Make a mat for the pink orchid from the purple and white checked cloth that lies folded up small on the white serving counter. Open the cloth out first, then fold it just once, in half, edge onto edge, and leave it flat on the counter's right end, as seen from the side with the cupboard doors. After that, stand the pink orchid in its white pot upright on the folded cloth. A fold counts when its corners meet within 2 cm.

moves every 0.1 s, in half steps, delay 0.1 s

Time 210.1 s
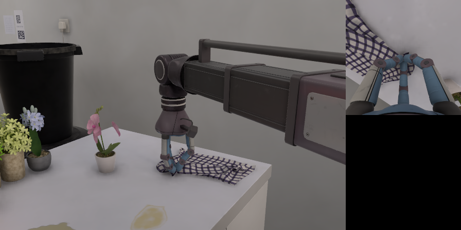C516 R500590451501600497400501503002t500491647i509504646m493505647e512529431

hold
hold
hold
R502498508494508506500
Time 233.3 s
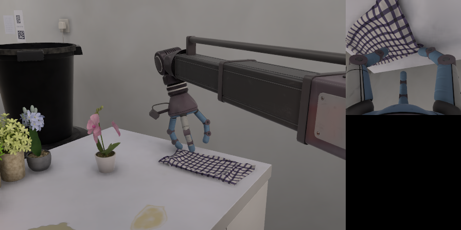C516 R513589484526595483508515599074t500455646i539522646m462522646e508531472

R500456500e501460502
R500440500e497448505
R500432500e496446506
R500434500e496446506
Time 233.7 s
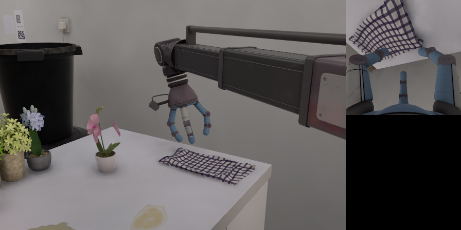C516 R513581484527595483508515598074t500455646i539522646m462522646e507523472

R500434500501500502500e499446504
R502440499e503446501
R502452499e506450498
hold
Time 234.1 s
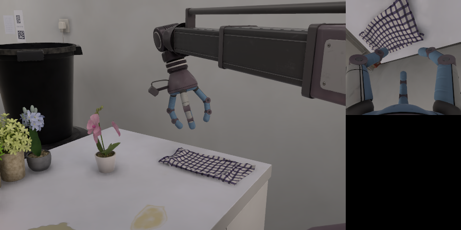C516 R513571484526595483508516598074t500455646i539522646m462522646e507513472

R500490500
hold
hold
hold
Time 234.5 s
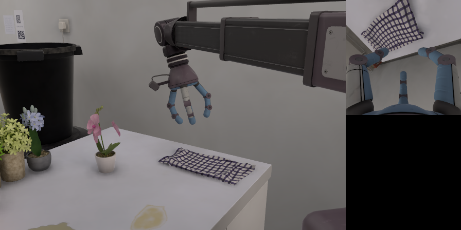C516 R513570484526595483508515598074t500455646i539522646m462522646e508512472

R497500497
R479500480501500502500
R463502464
R466502467
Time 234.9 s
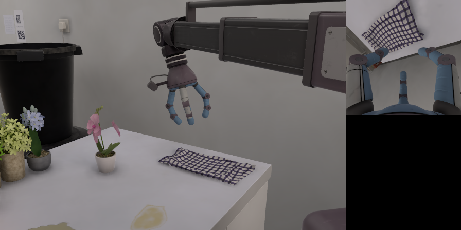C516 R509570480525595483508515599074t500455646i539522646m462522646e505512469

R481500481501500502500
hold
hold
R501500502
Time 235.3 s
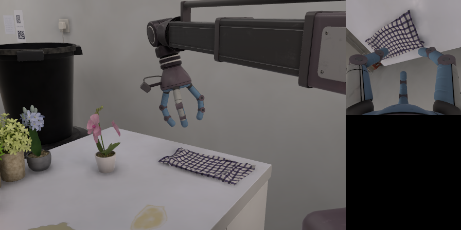C516 R508570479524596484508515599074t500455646i539522646m462522646e504512467

hold
R501510502e500510500
R500526500e499526498
R500546500e501542497
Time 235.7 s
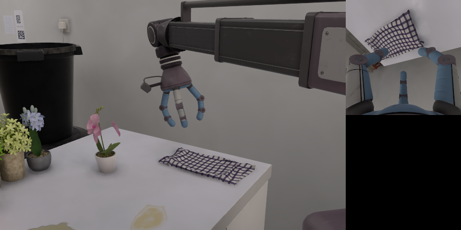C516 R508572479524596484508515599074t500455646i539522646m462522646e504513467

R500560500e503552497
R500566500e504554494
R500566500e503554497
R500560500e499554498
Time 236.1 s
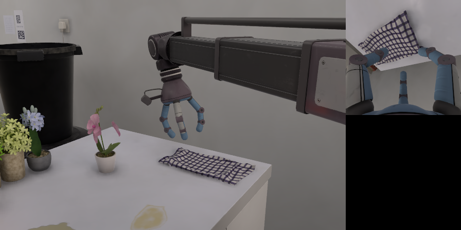C516 R508582479523596484508514599074t500455646i539522646m462522646e504523466

R500546500e496548501
hold
hold
hold
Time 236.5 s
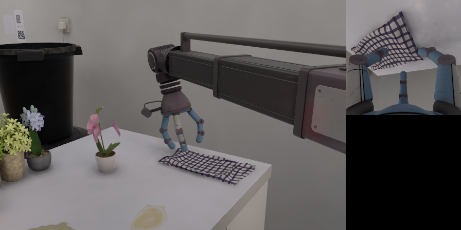C516 R508588479524596484508515599074t500455646i539522646m462522646e504529467

hold
hold
hold
R500506500
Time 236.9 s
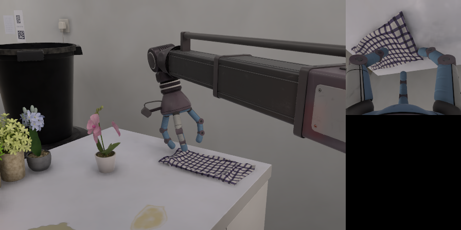C516 R508588479524596484508515599074t500455646i539522646m462522646e504529467

R500514500e500514500
R500522500e500522500
R500518500e500518500
hold
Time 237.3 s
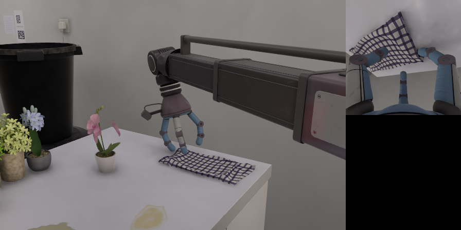C516 R508591479524596484508515599074t500455646i539522646m462522646e504532467

hold
hold
R501496504499500496500
R503494509496500493500
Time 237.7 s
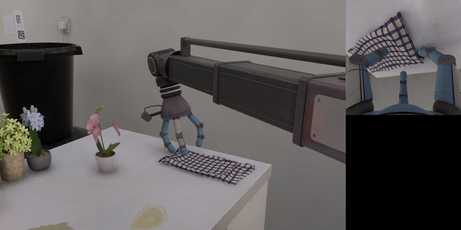C516 R508591479526595483508515598074t500455646i539522646m462522646e504532467

R507494515
R513496519
R516498522
R516500522
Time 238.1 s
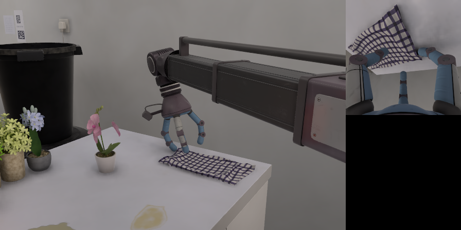C516 R510590483527594482509517598074t500455646i539522646m462522646e504532471

R514500523
R513500521
R511500513
R506500506
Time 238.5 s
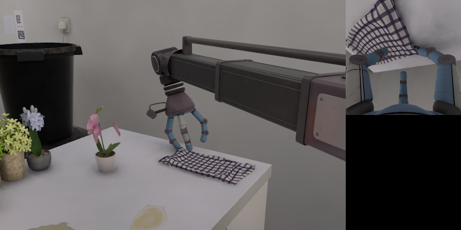C516 R512590486527594482509517598074t500455646i539522646m462522646e506532474

hold
hold
R500498500
R500490500e498490501
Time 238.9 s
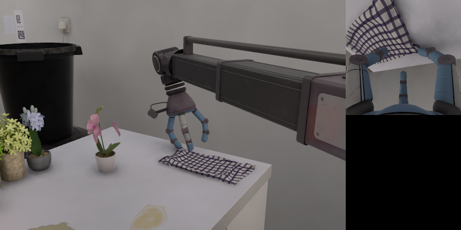C516 R512590486527594482509516598074t500455646i539522646m462522646e506532474

R500474500e498476501
R500456500e496460501
R500440500e495448504
R500432500e491446505
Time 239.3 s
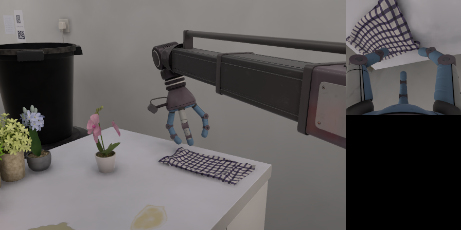C516 R512584486528594482509517598074t500455646i539522646m462522646e506526475

R500432500500500500500e493446504
R500436500e497446503
R500446500e504446499
R500464500e505462496
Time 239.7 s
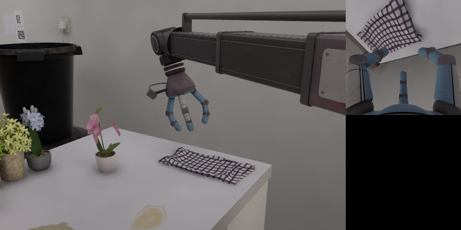C516 R512573486528594481509517598074t500455646i539522646m462522646e505516475

hold
hold
hold
hold
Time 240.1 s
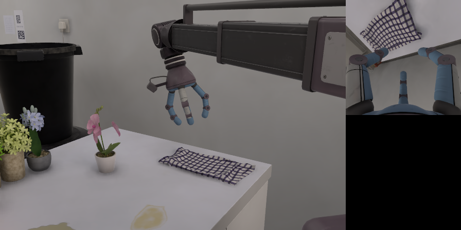C516 R512571486528594482509517598074t500455646i539522646m462522646e506513475

hold
R498500488501500502500
R497502478503500503500
R497502478
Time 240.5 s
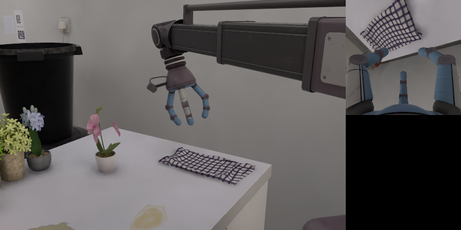C516 R512572484527595483509516598074t500455646i539522646m462522646e506513473

R500500487
hold
hold
hold
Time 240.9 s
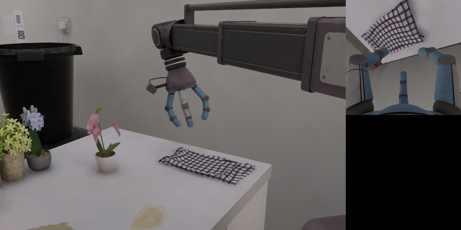C516 R512572483526595483509515598074t500455646i539522646m462522646e506513471

R500500500
R500510500e501510502
R500526500e501526502
R500546500e502542499
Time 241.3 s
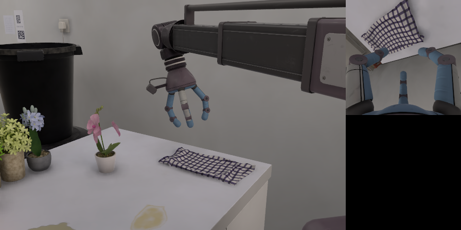C516 R512573483526595483509515598074t500455646i539522646m462522646e506515471

R500558500e504552499
R500566500e506554498
R500564500e504554499
R500554500e499554503
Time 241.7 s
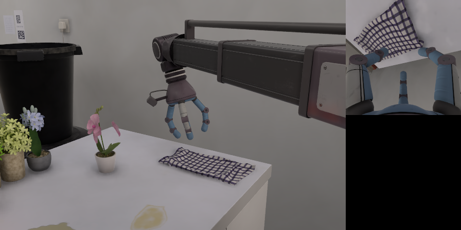C516 R512583483525595483508515599074t500455646i539522646m462522646e507525470

R501538502e497540505
hold
hold
hold
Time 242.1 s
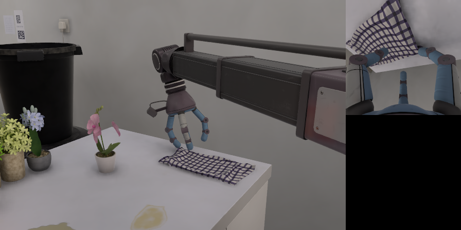C516 R512588483526595483508515598074t500455646i539522646m462522646e506530471

hold
hold
R500504500
R500512500e500512500
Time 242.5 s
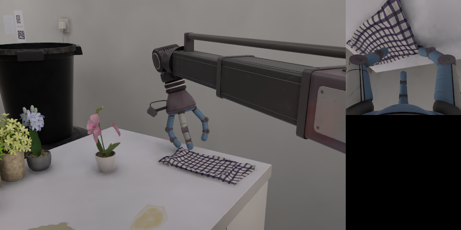C516 R512588483526595483509515598074t500455646i539522646m462522646e506530471

R500520500e500520500
R500520500e500520500
hold
hold
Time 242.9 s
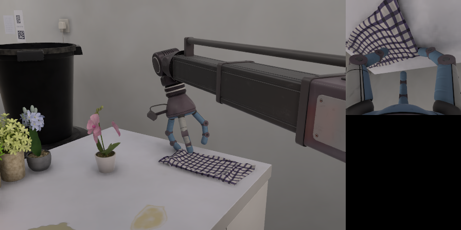C516 R512591483526595483508515599072t500455646i537522645m462522646e506533471

hold
R506500506i503501502
R510498511i503502502
R513500515i503502502
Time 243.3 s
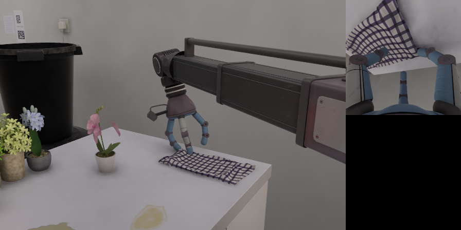C516 R512591484526595483508515599072t500455646i538520645m462522646e507533471

R513500515i503504502
R510500511i503505502
Ri503507502
Ri504509502
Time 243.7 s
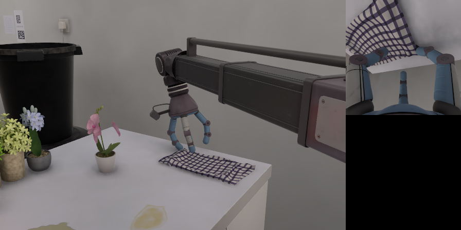C516 R514591485525595483508515598071t500455646i538517646m462522646e508533473

Ri504510502
Ri505511502
Ri505511502
R501490504i506512502e499490503
